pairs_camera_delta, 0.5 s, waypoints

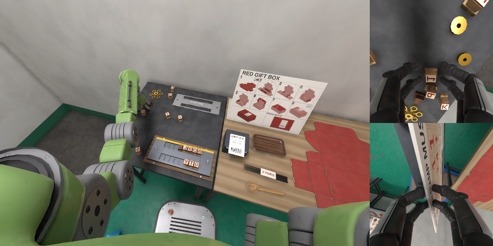R 657 418 222, 34 65 67, 0 -72 70, 0, tips 19 -7 146, 18 7 146, -18 7 146, -18 -6 146. L -265 -66 872, 0 58 82, -99 8 -6, 36, tips 19 26 147, 18 -26 146, -18 -26 147, -18 26 147. Base. Head 8 55. Camera 1539, 0 -57 -82

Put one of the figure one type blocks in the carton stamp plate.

R: position x=-1 y=-2 z=-1 rotation rx=-0.3 ry=+0.1 rz=-0.1 grip=+1 thumb thumb_x=+0 thumb_y=+25 thumb_z=-15 index index_x=-1 index_y=-36 index_z=-24 middle middle_x=-1 middle_y=-35 middle_z=-22 ring ring_x=-1 ring_y=+37 ring_z=-28 | L: position x=+0 y=+5 z=+10 rotation rx=+0.2 ry=+0.0 rz=+0.0 grip=-5 thumb thumb_x=+0 thumb_y=-2 thumb_z=+0 index index_x=+0 index_y=+3 index_z=+0 middle middle_x=+0 middle_y=+2 middle_z=+0 ring ring_x=+0 ring_y=-2 ring_z=+0 | base forward=+0 left=+0 turn_left=+0.0
